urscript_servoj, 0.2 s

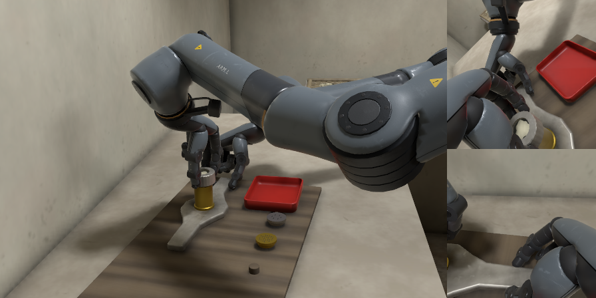R joints 48 20 -54 70 39 -43 66, 687 54 824, -7 53 -85, 100 1 -7, 14, tips 18 24 123, 25 64 125, 6 45 64, -14 43 57. L joints 49 35 -29 71 81 -81 -55, 658 163 890, 0 1 -100, -17 99 1, 43, tips 17 -14 123, 26 -72 125, 6 -74 125, -13 -40 66. Torso joints 647. Base. Camera 193 833 1230, 50 -80 -34, -85 -52 -4
servoj([0.8304, 0.3520, -0.9419, 1.2261, 0.6795, -0.7502, 1.1432]) # right
rq_move(217) # right
set_thumb([0.018, 0.024, 0.123]) # right
set_index([0.025, 0.064, 0.125]) # right
set_middle([0.006, 0.045, 0.064]) # right
set_ring([-0.014, 0.043, 0.057]) # right
servoj([0.8502, 0.6142, -0.5002, 1.2329, 1.4147, -1.4065, -0.9553]) # left
rq_move(142) # left
set_thumb([0.017, -0.014, 0.123]) # left
set_index([0.026, -0.072, 0.125]) # left
set_middle([0.006, -0.074, 0.125]) # left
set_ring([-0.013, -0.040, 0.066]) # left
set_torso([0.647])
set_base([0.000, 0.000, 0.0000])

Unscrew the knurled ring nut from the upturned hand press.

servoj([0.8278, 0.3488, -0.9413, 1.2237, 0.6679, -0.7511, 1.1538]) # right
rq_move(254) # right
set_thumb([0.023, 0.050, 0.115]) # right
set_index([0.023, 0.039, 0.114]) # right
set_ring([-0.013, 0.043, 0.057]) # right
servoj([0.7270, 0.6585, -0.4943, 1.4432, 1.2295, -1.2518, -0.5448]) # left
rq_move(188) # left
set_thumb([0.018, -0.025, 0.122]) # left
set_index([0.026, -0.068, 0.124]) # left
set_middle([0.006, -0.069, 0.123]) # left
set_ring([-0.013, -0.040, 0.064]) # left
set_base([0.000, 0.000, -0.0002])
